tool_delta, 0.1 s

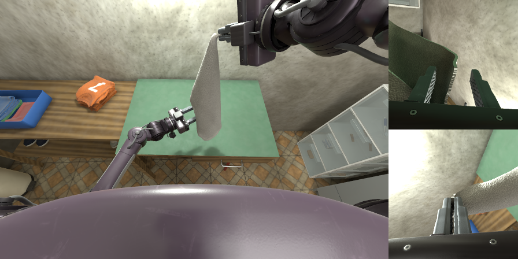R 69 179 354, -43 47 77, 23 88 -41, 3. L 14 538 404, 86 0 51, -51 0 86, 48. Base. Head 0 60. Camera 759, 0 87 50, 100 0 0

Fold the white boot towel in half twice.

R500500500500500500497 L500500503499500500500 B500500500 E500500
